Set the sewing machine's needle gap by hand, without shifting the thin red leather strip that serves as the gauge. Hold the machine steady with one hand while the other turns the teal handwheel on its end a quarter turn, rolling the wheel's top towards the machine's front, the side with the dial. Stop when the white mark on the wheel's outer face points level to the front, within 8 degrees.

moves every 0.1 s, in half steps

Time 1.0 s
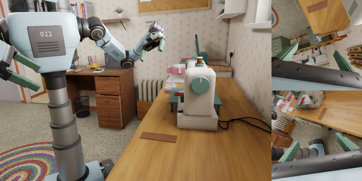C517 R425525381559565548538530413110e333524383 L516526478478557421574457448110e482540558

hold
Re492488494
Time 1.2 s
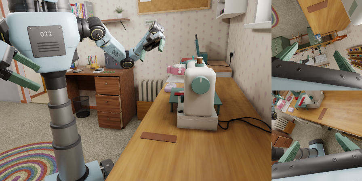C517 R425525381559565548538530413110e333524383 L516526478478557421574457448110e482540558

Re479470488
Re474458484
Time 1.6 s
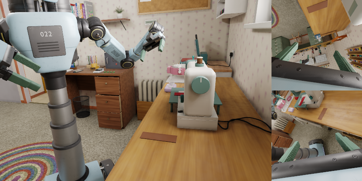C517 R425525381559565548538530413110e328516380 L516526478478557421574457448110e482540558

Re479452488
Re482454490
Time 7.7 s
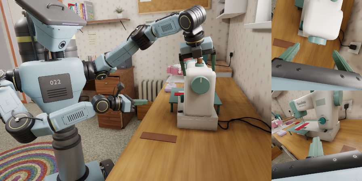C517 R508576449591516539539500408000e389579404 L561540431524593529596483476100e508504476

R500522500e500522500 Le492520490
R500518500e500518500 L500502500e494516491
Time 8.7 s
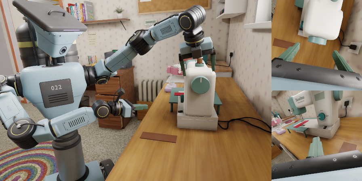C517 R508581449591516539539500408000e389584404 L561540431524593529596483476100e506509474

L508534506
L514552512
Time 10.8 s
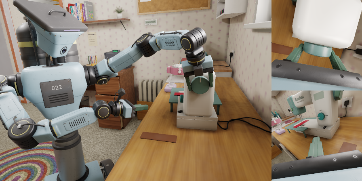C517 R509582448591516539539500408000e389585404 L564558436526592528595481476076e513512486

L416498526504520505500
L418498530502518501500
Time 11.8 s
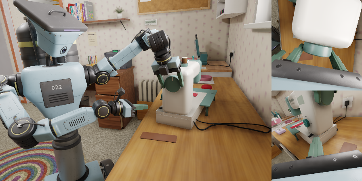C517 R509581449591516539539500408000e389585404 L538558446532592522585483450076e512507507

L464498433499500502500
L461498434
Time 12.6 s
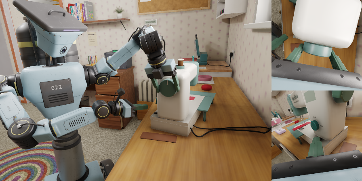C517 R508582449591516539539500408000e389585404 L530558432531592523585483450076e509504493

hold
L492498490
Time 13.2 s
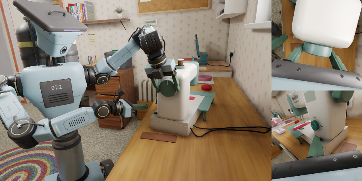C517 R508581449591516539539500408000e389585404 L530558432531592523585483450076e509504493

hold
hold
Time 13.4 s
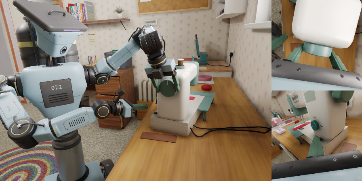C517 R508581449591516539539500408000e389585404 L530558432531592523585483450076e509504493

hold
hold
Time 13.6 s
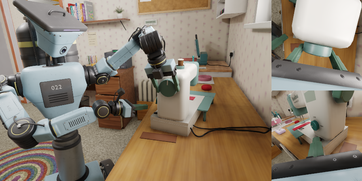C517 R508581449591516539539500408000e389585404 L530558432531592523585483450076e509504493

hold
hold
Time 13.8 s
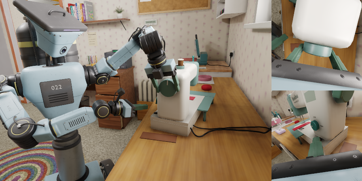C517 R508581449591516539539500408000e389585404 L530558432531592523585483450076e509504493

hold
hold
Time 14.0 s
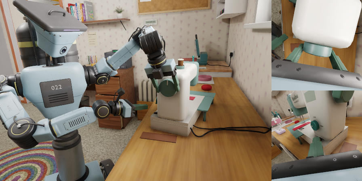C517 R508581449591516539539500408000e389585404 L530558432531592523585483450076e509504493

hold
hold
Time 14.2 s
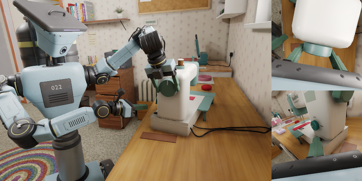C517 R508581449591516539539500408000e389585404 L530558432531592523585483450076e509504493

hold
hold
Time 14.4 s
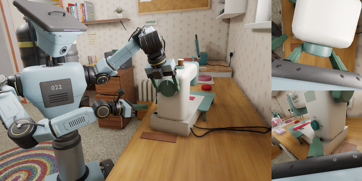C517 R508581449591516539539500408000e389585404 L530558432531592523585483450076e509504493

R507504497 L495498494
R518508495501498498500 L498498496
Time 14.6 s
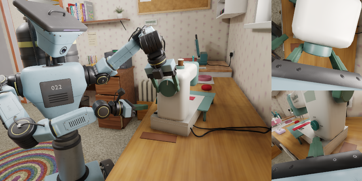C517 R509582449591516539539500408000e389584405 L530558432531592523585483450076e509504493

R526514494 L498498499
R532518493500498500500
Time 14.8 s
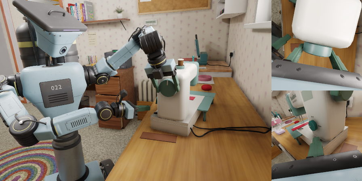C517 R512583448591515539540500408000e391581405 L530558432531592523585483450076e509504493

R526526494
R516530494
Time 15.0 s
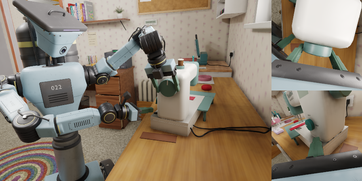C517 R515586447590515540541500409000e394578406 L530558432531592523585483450076e509504493

R507530497
R503526500
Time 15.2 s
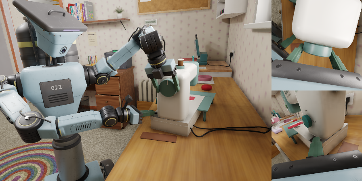C517 R516589447590515540540500409000e394580407 L530558432531592523585483450076e509504493

R500518500
R500516500
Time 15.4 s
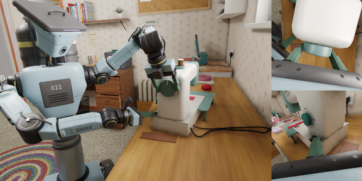C517 R516590447590515540540500409000e394582408 L530558432531592523585483450076e509504493

hold
hold
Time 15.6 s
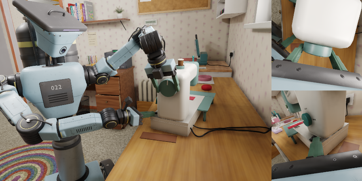C517 R516590447591513540540500409000e394582409 L530558432531592523585483450076e509504493

hold
Le508508503
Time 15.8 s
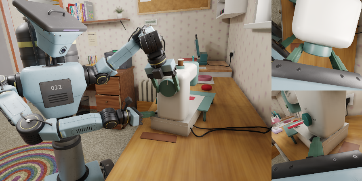C517 R516590447591513540540500409000e394583409 L530558432531592523585483450076e509504493

Le515520503
Le520528502
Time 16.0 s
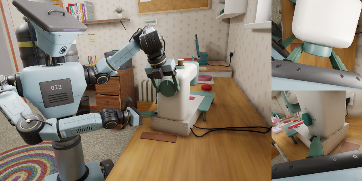C517 R516590447591513540540500409000e394583409 L530558432531592523585483450076e511506494

Le520532502
L497498498e519532501
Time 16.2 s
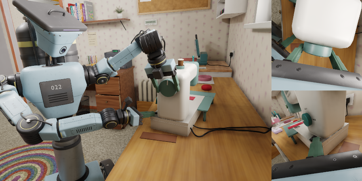C517 R516590447591513540540500409000e394583409 L530558432532592523585483451076e513509494

L498498496495502497500e514524505
L500498497491500491500
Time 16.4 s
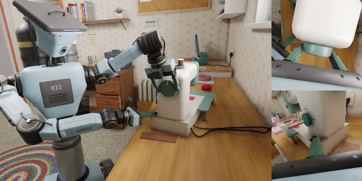C517 R516590447591513540540500409000e394583409 L530558432533592522585482451076e514512494

L500498497487500484500
L501498496483500476500
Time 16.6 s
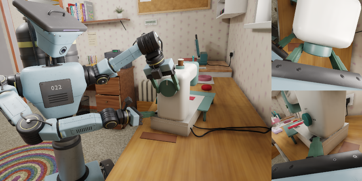C517 R516590447591513540540500409000e394583409 L531558431539590518584474452076e515512496

L501496496483500471500
L501496496482500470500
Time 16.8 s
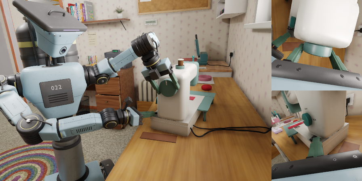C517 R516590447591513540540500409000e394583409 L531557431548587513580462454076e515512498

L500496497486500475500
L500498497490500486500
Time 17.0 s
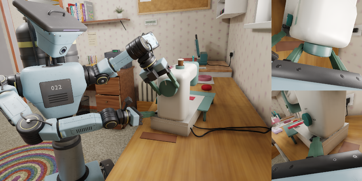C517 R516590447591513540540500409000e394583409 L531557431557582508576452456076e515511500

L495498494494502491500e509514501
L491502489494506491500e528556488
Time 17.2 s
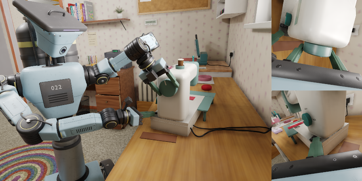C517 R516590447591513540540500409000e394583409 L531557431560580506574448457076e516513500

L494500491494504491500e539588483
L498500496492502490500e530578489
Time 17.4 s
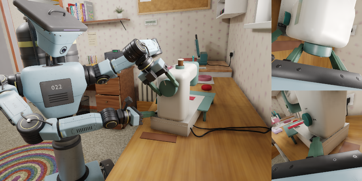C517 R516590448591513540540500409000e394583409 L531557431563578505572444458076e520522498

L501498496492502487500e517550497
L501498496494502491500
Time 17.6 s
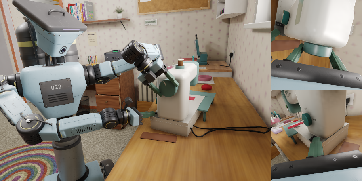C517 R516590447591513540540500409000e394583409 L532557431567575503569440460076e522528498

L501498496498502496516
L501498496498502499500
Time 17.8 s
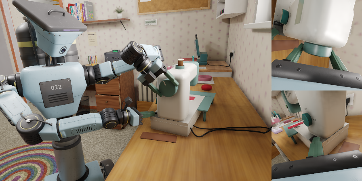C517 R516590447591513540540500409000e394583409 L532557431568574502568438460084e522528498

L501500498498502499500
hold
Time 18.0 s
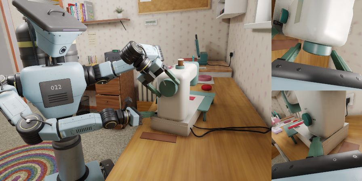C517 R516590447591513540540500409000e394583409 L531556431568573501567438460092e522528498

L503502500498500499500
L500502500502500504500
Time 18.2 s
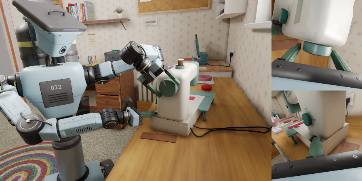C517 R516590447591513540540500409000e394583409 L532556431568573500567437461092e522528498

L497504500506500512500
L497504500511500520500e495486494
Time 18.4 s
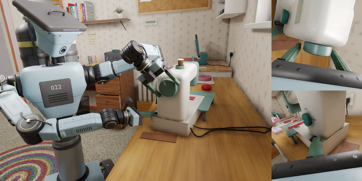C517 R516590447591513540540500409000e394583409 L531557431565576502570441459092e522528498

L497504500515500528500e490472493
L497502500517500531500e489468492
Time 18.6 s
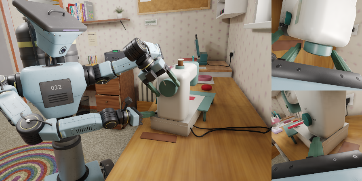C517 R516590447591513540540500409000e394583409 L531557431558581507575450456092e521525497

L499502502518500534500e485464490
L499502502518500534500e485466487
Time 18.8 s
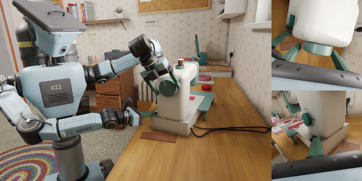C517 R516590447591513540540500409000e394583409 L530557431547587513581464453092e520521496

L499500502518500534500e484468481
L497502500519500533500e483470479
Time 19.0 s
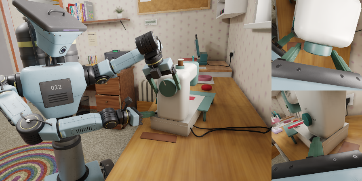C517 R516590447591513540540500409000e394583409 L530557431538591517584474452092e518518494

L497502500517502531500e483472476
L499500502516500533500e482476473
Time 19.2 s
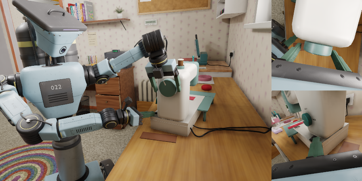C517 R516590447591513540540500409000e394583409 L529557431524594525586492449092e516515491

L499500502518500534500e480478466
L499502502519500533500e479482461
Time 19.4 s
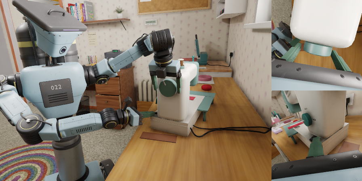C517 R516590447591513540540500409000e394583409 L529557432511594531586507450092e514512488

L497500500517500531500e483492459
L499500502516500533500e482496453
